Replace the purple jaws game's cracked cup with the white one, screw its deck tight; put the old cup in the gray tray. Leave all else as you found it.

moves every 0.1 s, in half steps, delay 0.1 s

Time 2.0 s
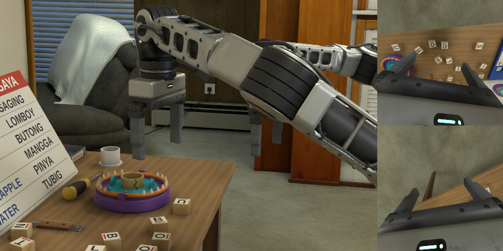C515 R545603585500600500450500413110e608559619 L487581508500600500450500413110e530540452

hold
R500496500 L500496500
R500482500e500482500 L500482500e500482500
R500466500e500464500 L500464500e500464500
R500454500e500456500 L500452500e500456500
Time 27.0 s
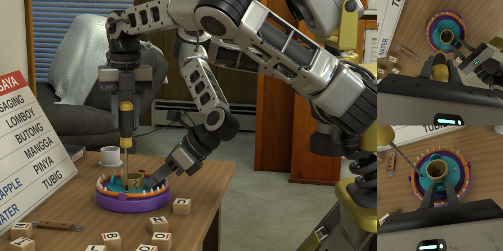C515 R478622579428567514519500598026e501549632 L466587570499600502599501512032e515520517

L502496499502594499500
L500500500500606500500e488520489
L499500498500608500500
L500498500500608500500
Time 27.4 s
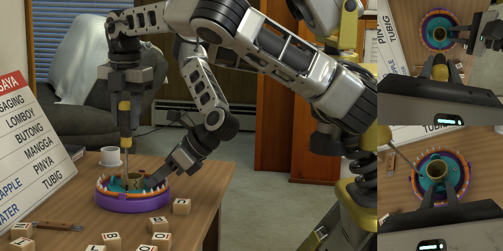C515 R478622579428567514519500598026e501549632 L466586570501600502580501440032e512524514

L500500500502608499500e488520495
L500500500500608500500
L500500500500610500500
L500500500500610500500e492518499
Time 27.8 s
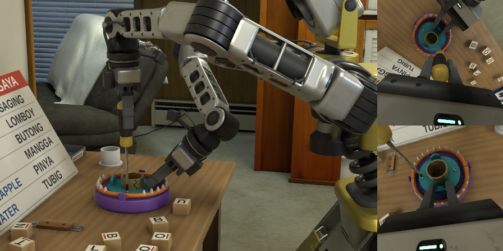C515 R478622579428568514519500598026e501549632 L466586570502600501499501400032e509529513

L499500498500608500500
L500500500500608500500e493514501
L499500498500608500500
L500500500500610500500e494512499
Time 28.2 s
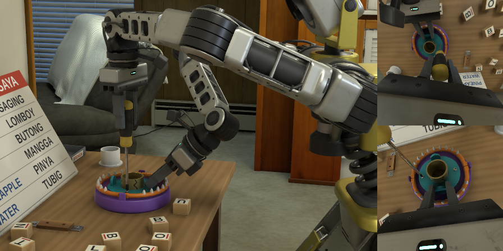C515 R478622579428568514519500598026e501549632 L466586570502600499426501433032e508532513

L500500500500610500500
L500500500500608500500
L499502498500608500500e497510497
L500502500500610500500
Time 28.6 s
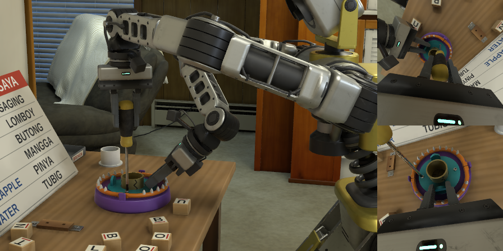C515 R478622579428568514519500598026e501549632 L466586570500600498401500510032e507535512

L500500500500610500500
L500500500499608498500e498512494
L500500500500608500500
L500500500500610500500e498508494
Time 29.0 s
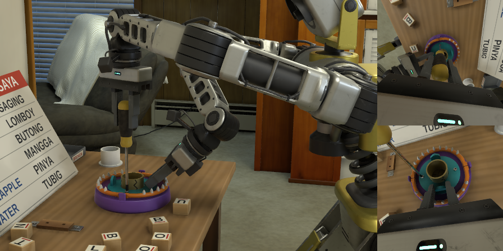C515 R478622579428568514519500598026e501549632 L466586570498600498441500580032e506538511

L500500500500604500500
L500504500500576500500
L500508500500536500500
L499506498499472498500
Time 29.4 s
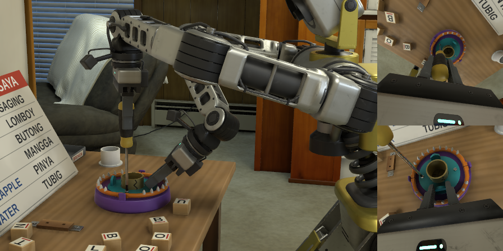C515 R478622579428568514519500598026e501549632 L466587570497600500482500598032e505540510

L500504500499414498500e504488507
L502504499499386498500
L502504499499382498500e504486507
L500504500499382498500
